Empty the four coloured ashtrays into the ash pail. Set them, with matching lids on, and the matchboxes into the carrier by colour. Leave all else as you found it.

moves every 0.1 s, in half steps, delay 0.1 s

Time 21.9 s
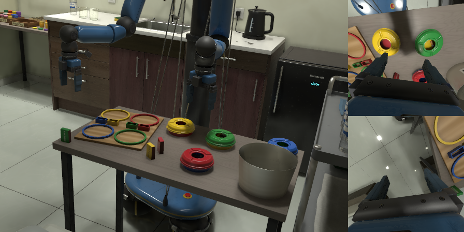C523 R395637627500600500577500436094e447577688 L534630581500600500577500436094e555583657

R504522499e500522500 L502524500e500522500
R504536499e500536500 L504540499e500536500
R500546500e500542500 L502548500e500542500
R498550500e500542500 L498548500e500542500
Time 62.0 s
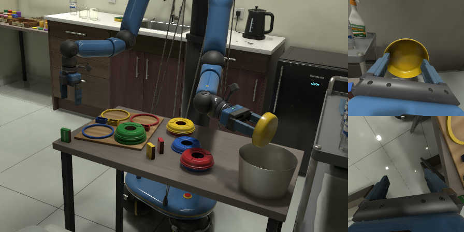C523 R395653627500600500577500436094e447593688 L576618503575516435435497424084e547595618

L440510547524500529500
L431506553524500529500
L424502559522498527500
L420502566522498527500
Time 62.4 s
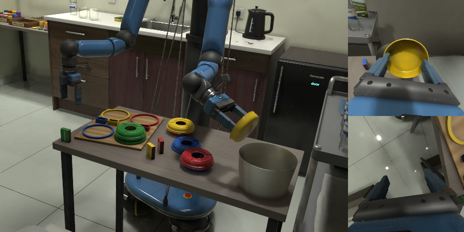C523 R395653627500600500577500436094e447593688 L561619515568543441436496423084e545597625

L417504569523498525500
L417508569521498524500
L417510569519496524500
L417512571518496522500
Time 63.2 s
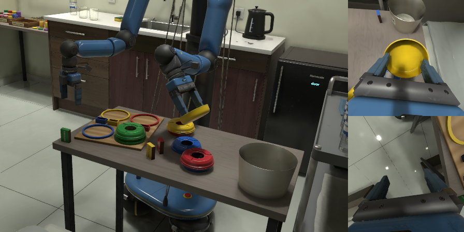C523 R395653627500600500577500436094e447593688 L523624546548578459438497422084e542598632

L420522572515496519500
L420524572515498517500
L420524572515498517500
L420526572515496517500
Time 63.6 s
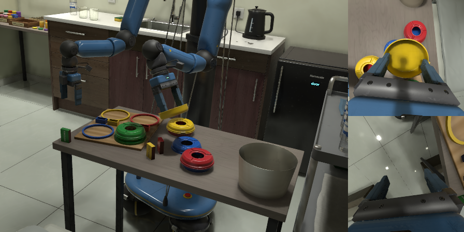C523 R395653627500600500577500436094e447593688 L505630562536588469439497421084e539598634

L421526572514496515500
L421526572512498515500
L421526572512498515500
L422526574512498515500
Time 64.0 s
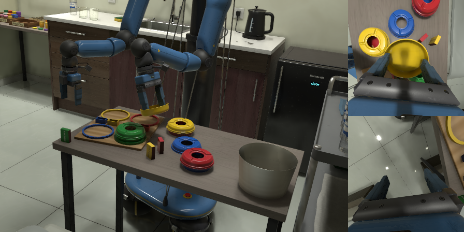C523 R395653627500600500577500436094e447593688 L487635579526594478440498420084e536598635

L422526576512498515500
L424526573512496515500
L424526573512496515500
L424526575512498513500
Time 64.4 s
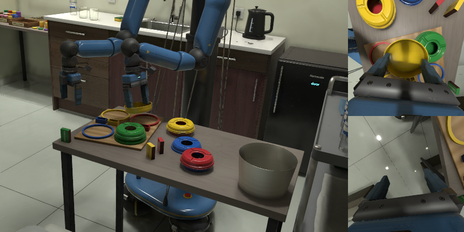C523 R395653627500600500577500436094e447593688 L470641596515598487440499420084e532597636

L424526573512498513500
L424530573512496513500
L428534572512496513500
L437540562509498512500
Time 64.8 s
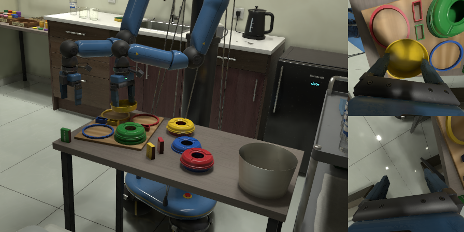C523 R395653627500600500577500436094e447593688 L453648612505600496441500419084e526596637

L454546547507498511500
L475542525504498507500
L493534506
L500524498
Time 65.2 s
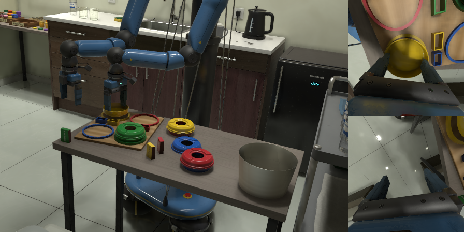C523 R395653627500600500577500436094e447593688 L446656619500600500441500419084e524595638

L500516498500498500492
L500508498
hold
L502500500
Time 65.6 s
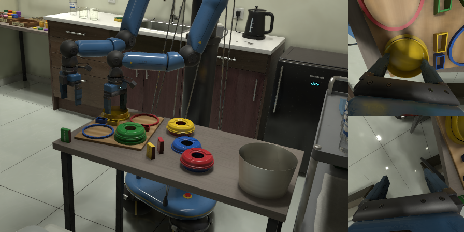C523 R395653627500600500577500436094e447593688 L446659619500600500442500419076e523595638

hold
hold
L500500500
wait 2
L500492500500500500460
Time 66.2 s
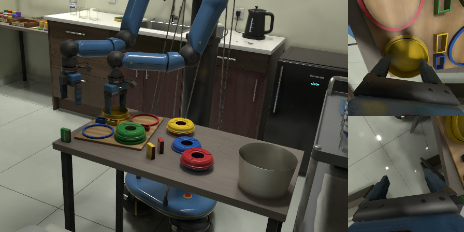C523 R395653627500600500577500436094e447593688 L446659619500600500442500419076e524595638

L500484500500500500460
L500476500500500500460
L504470499
L523466492500500500460
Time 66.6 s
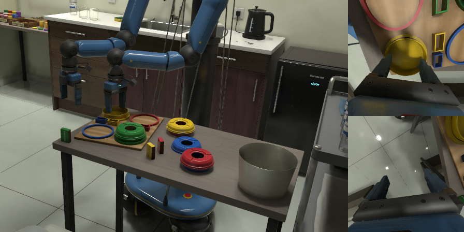C523 R395653627500600500577500436094e447593688 L446655619500600500442500419058e524595638

L547466484500500500460
L571472478500500500472
L588482471
L593490468
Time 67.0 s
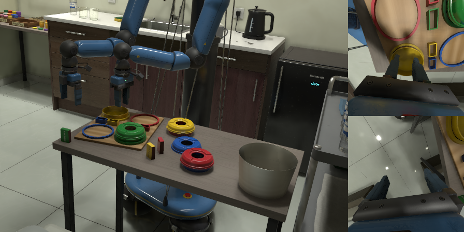C523 R395653627500600500577500436094e447593688 L459648615500600500442500419031e536598640

L593494468
L593498468
L593500468
L595500467
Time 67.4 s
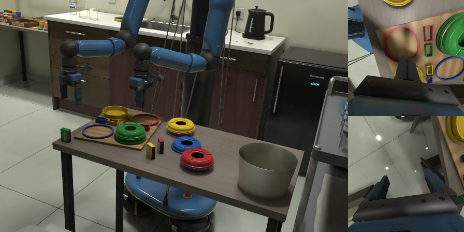C523 R395653627500600500577500436094e447593688 L480647607500600500442500419007e551600645

L593500470
L593502470
L593504468
L590508466
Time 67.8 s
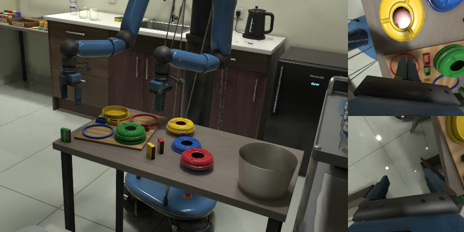C523 R395653627500600500577500436094e447593688 L501647600500600500442500419007e561599654

L587510469
L566514477
L540514486
L519510493
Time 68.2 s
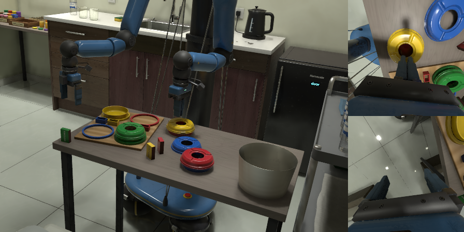C523 R396653627500600500577500436094e447593688 L517649595500600500442500419007e562598661

hold
hold
hold
L500524498
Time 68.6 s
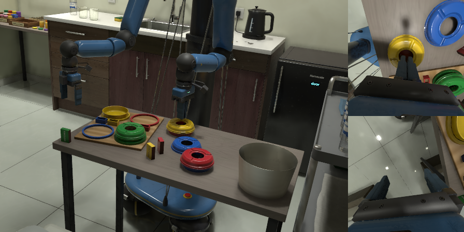C523 R395653627500600500577500436094e447593688 L518650594500600500442500419007e562598661

L500546498
L500542500
L500528500500500500515
L500516500
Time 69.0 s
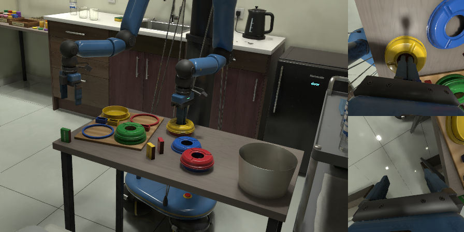C523 R395653627500600500577500436094e447593688 L518658594500600500442500419007e562598661

L500506500
hold
hold
hold
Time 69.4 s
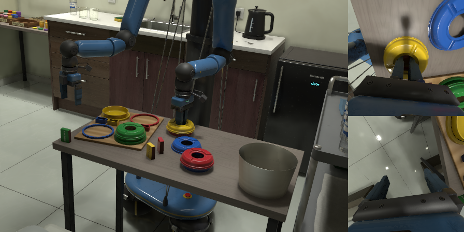C523 R395653627500600500577500436094e447593688 L518660594500600500442500419018e562598661

hold
L500496500
L500490500
L500480500
L497472503
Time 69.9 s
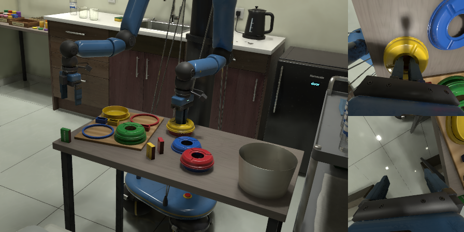C523 R395653627500600500577500436094e447593688 L518658594500600500442500419018e562598661

L478466510
L453464516
L429472522
L414484528
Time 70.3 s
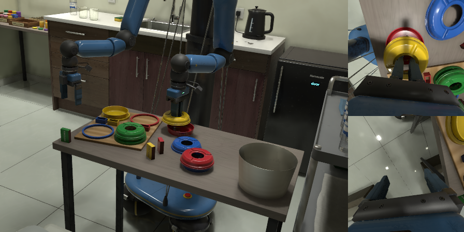C523 R396653627500600500577500436094e447593688 L509651597500600500442500419018e562598656

L407490532
L405494533
L405496533
L405498533
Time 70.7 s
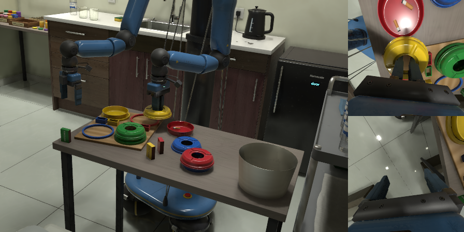C523 R395653627500600500577500436094e447593688 L488649604501600499442500419018e555600647

L407498532
L407500530
L407502530
L407502532
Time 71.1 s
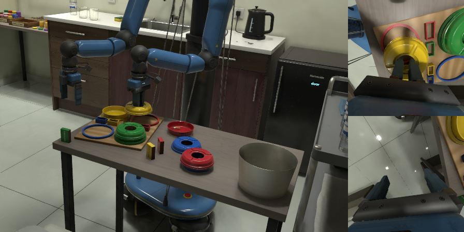C523 R395653627500600500577500436094e447593688 L467650611501600500442500419018e540599641

L407504532
L412508529
L435510521
L460512514
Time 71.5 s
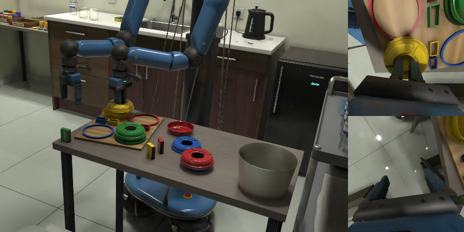C523 R395653627500600500577500436094e447593688 L449652618501600500442500419018e525596638

L481508507
hold
hold
L502500500
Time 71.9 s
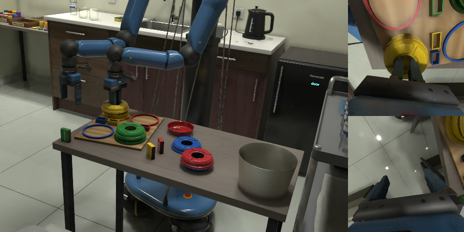C523 R395653627500600500577500436094e447593688 L446653618500600500442500419018e523595638

hold
hold
L500508500
L500516502500502502500
L500516502
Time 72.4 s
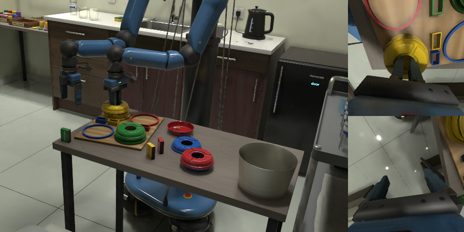C523 R395653627500600500577500436094e447593688 L446654618500600500442500419018e524595638

L502512500500500500495
L500508500
hold
L500500500
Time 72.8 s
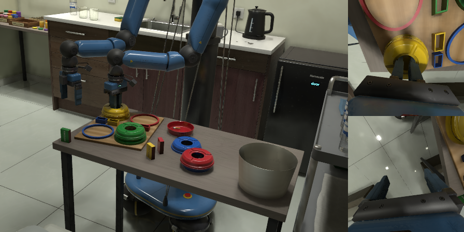C523 R395653627500600500577500436094e447593688 L446657619500600500441500419013e524595638

hold
hold
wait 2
L500490502
L500480502
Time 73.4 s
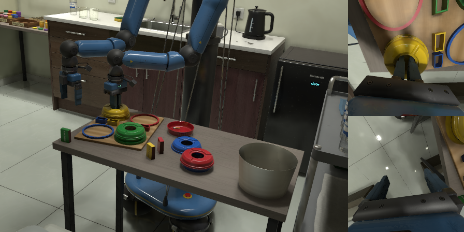C523 R395653627500600500577500436094e447593688 L446656619500600500441500419013e524595638

L500472500
L506466499500500500540
L529468491500500500540
L557474481500500500540
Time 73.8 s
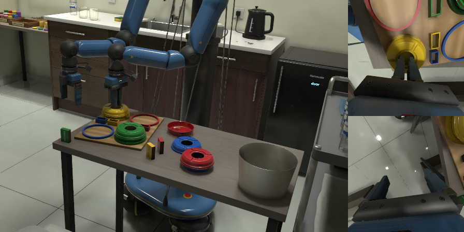C523 R395653627500600500577500436094e447593688 L449649618500600500441500419021e526596638

L578482474500500500540
L589490469500500500535
L593496468
L593498470
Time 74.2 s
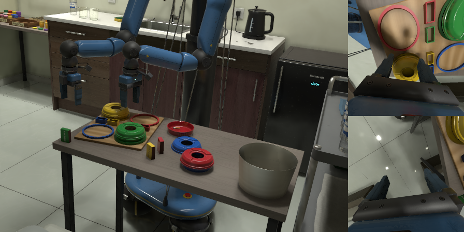C523 R396653627500600500577500436094e447593688 L468647611499600500441500419071e542599641

L591498470
L591500468
L593502468500500498500
L593502468
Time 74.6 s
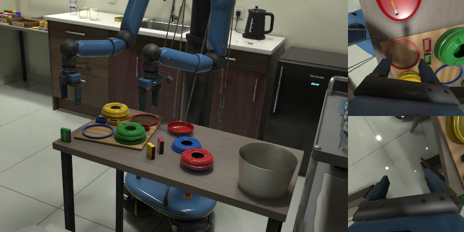C523 R395653627500600500577500436094e447593688 L489646604499600500441500419071e555600647

L593504468
L593506468
L591512468
L585518470
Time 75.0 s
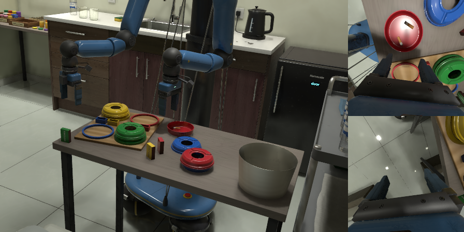C523 R395653627500600500577500436094e447593688 L509648597499600501441500419071e562598657

L560522478
L534522487
L515516494
hold
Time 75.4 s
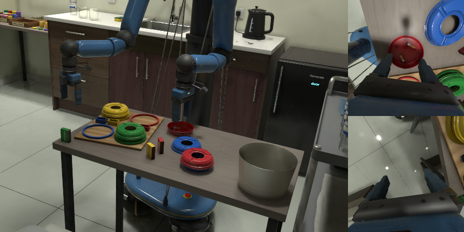C523 R395653627500600500577500436094e447593688 L519652594500600500441500419071e562598661

hold
hold
L500522500
L500546500
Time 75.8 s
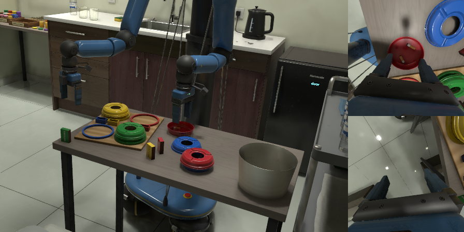C523 R395653627500600500577500436094e447593688 L518654594500600500441500419071e562598661

L500544500
L500528500500500500520
L500514500
L500506500
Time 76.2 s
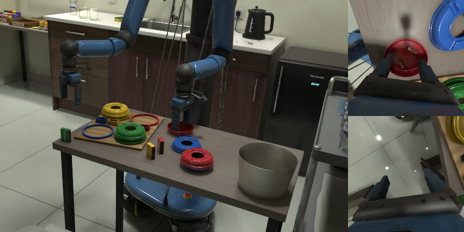C523 R395653627500600500577500436094e447593688 L518661594500600500441500419071e562598661

hold
hold
hold
hold
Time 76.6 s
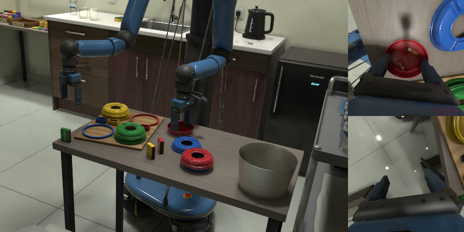C523 R395653627500600500577500436094e447593688 L518662594500600500441500419084e562598661

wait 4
L500486500
L502470500
L508450492497500497500
L517434479494500491500
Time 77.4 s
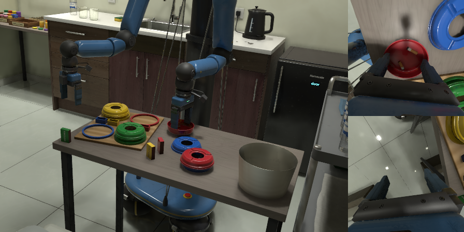C523 R395653627500600500577500436094e447593688 L519657594500600500441500419084e562598661

L535430458493500489500
L550436439493500487500
L558444429490500486500
L563452424490500486500
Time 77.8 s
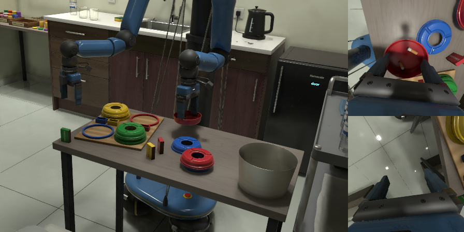C523 R395653627500600500577500436094e447593688 L528642583509599494441500419084e557599656

L567456423490500486500
L566458421490500484500
L566462421487500483500
L568464420487500483500
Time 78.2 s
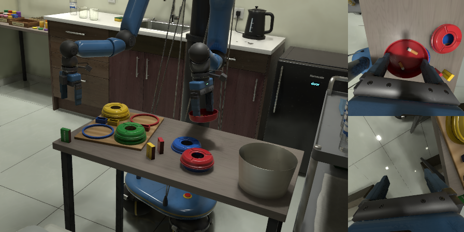C523 R395653627500600500577500436094e447593688 L542633566519597486441500419084e552600646

L570466418487500483500
L570468418487500483500
L570472418487500483500
L569476416487500481500
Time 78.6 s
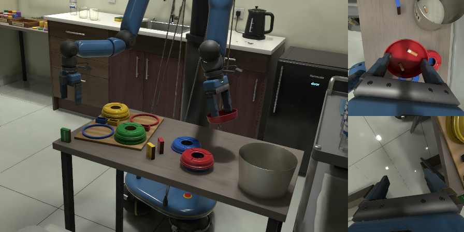C523 R395653627500600500577500436094e447593688 L557626548531592478442500419084e550599634

L571480416484500479500
L573484413484500479500
L573488413484500477500
L573490413481500476500
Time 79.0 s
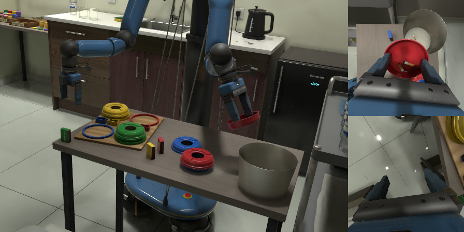C523 R395653627500600500577500436094e447593688 L573622530545584469442500419084e551597623

L571492416478500473500
L568492418478502471500
L561492424478502471500
L553494433477500469500
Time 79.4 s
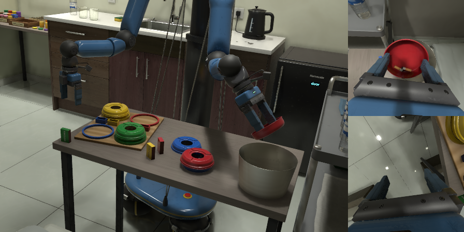C523 R395653627500600500577500436094e447593688 L589620511560567457442500419084e552594614

L542496446477500469500
L531496459477502469500
L520496472477502469500
L508498483478502471500
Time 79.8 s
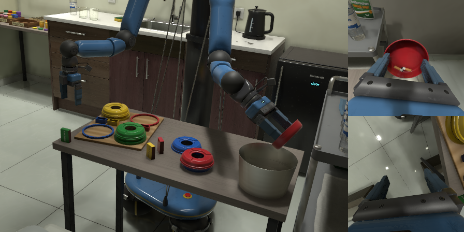C523 R395653627500600500577500436094e447593688 L598619501574544448442501418084e553593611

L497498495478502471500
L488494503478500471500
L486486508478500471500
L486478510478502471500
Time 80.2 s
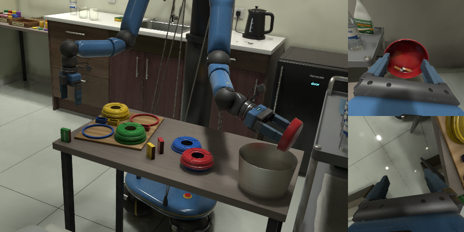C523 R395653627500600500577500436094e447593688 L597618500580517443442500418084e551593612

L486472510478500471500
L484466510478500471500
L486464510479500468500
L487468512479500468500
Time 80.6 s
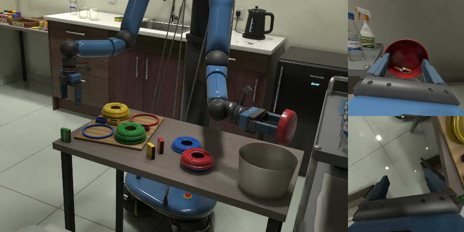C523 R395653627500600500577500436094e447593688 L594611502581489442442500419084e550593612

L486468510478500471500
L486468510478500471500
L486468510478500471500
L488472511480500472500
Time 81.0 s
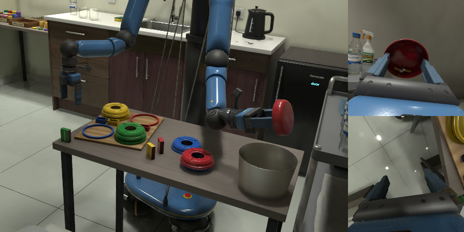C523 R395653627500600500577500436094e447593688 L590604504575461446442500419084e550591606

L492478508484500477500
L493486506488500485500
hold
L500498500500498498500
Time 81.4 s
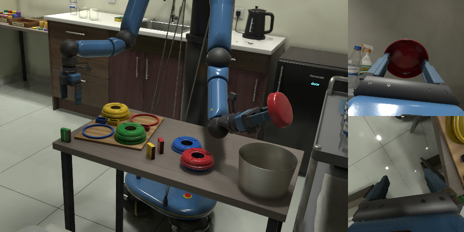C523 R395653627500600500577500436094e447593688 L589601506568445451441500419084e551588600

hold
hold
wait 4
L500498502
hold
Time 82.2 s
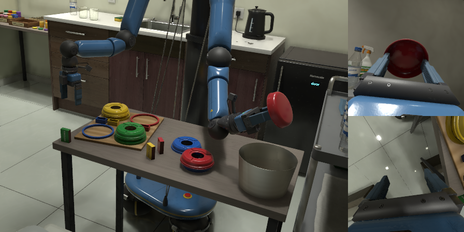C523 R395653627500600500577500436094e447593688 L589601506568445452442500419084e551587600

L500500500
L503504497503500505500
L505508497509500512500
L509516496513500519500
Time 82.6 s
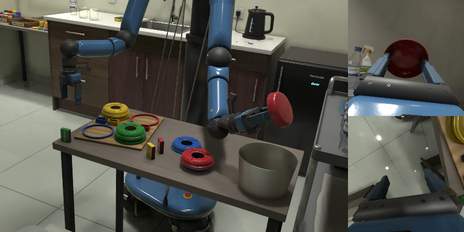C523 R395653627500600500577500436094e447593688 L589601505569448451442500418084e550589602

L511524493517500527500
L511528495522500529500
L508530498522500529500
L500530502520500530500
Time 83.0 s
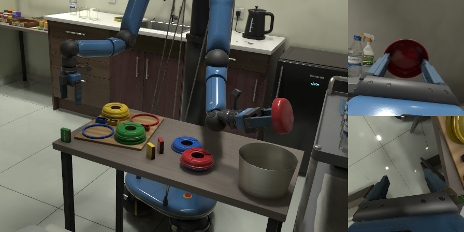C523 R395653627500600500577500436094e447593688 L591607504578470445442500418084e550593610

L494530508522500529500
L487532514522502529500
L482532519520502530500
L476528527520500530500
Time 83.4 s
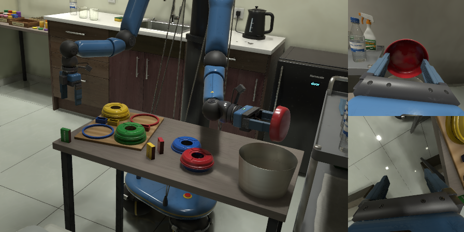C523 R395653627500600500577500436094e447593688 L589614506581498442442500419084e549596619

L469522533522500529500
L462516539522498529500
L453510543522500529500
L445504551522500529500
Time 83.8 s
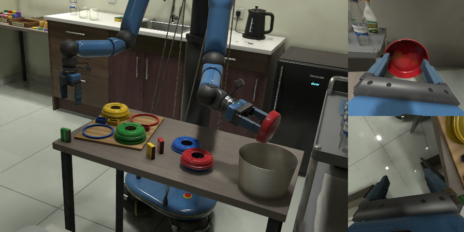C523 R395653627500600500577500436094e447593688 L582619514578527444442500419084e548598626

L440502557522500529500
L434502565522498529500
L427502570520498530500
L422508574520498530500
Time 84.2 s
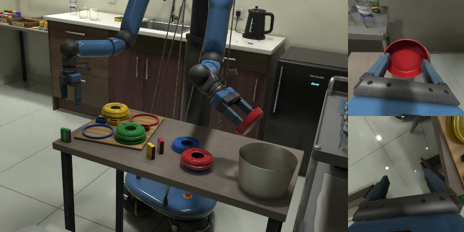C523 R395653627500600500577500436094e447593688 L567619527569553450441500419084e548599633

L420512574522498527500
L421514576519498526500
L422518576519498526500
L422524576519498524500
